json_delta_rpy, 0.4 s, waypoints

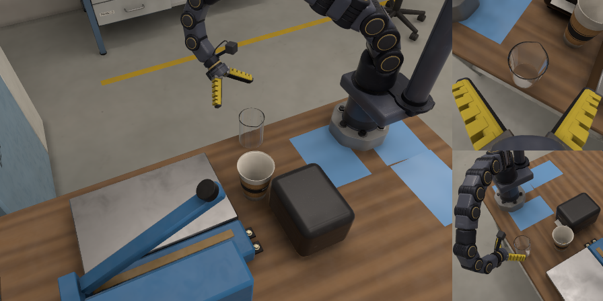R 323 -147 892, -32 71 -63, 91 41 0, 88. Camera 641 561 1597, -24 -59 -77, -92 40 -2

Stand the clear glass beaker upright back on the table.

{"arm": {"position": {"x": 1.5, "y": -6.4, "z": 24.9}, "rotation": {"roll": -2.1, "pitch": -0.8, "yaw": 0.0}, "grip": 0.99}}
